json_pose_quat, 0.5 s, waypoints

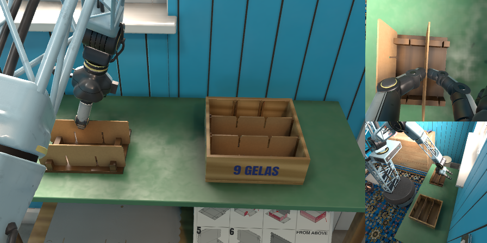R 758 59 92, 0 32 -95, 100 -3 -1, 0, tips 0 -11 175, 30 126 156, 0 9 176, -30 125 157. Camera -69 -206 773, 77 -1 -64, -1 -100 0
{"arm": {"position": [0.758, 0.059, 0.092], "rotation": [0.117, -0.709, -0.686, -0.115], "gripper": 0.000, "thumb": [0.000, -0.011, 0.175], "index": [0.030, 0.126, 0.156], "middle": [0.000, 0.009, 0.176], "ring": [-0.030, 0.125, 0.157]}}

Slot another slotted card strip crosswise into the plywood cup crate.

{"arm": {"position": [0.759, 0.059, 0.107], "thumb": [0.000, 0.001, 0.169], "middle": [0.000, -0.005, 0.169], "ring": [-0.030, 0.128, 0.154]}}
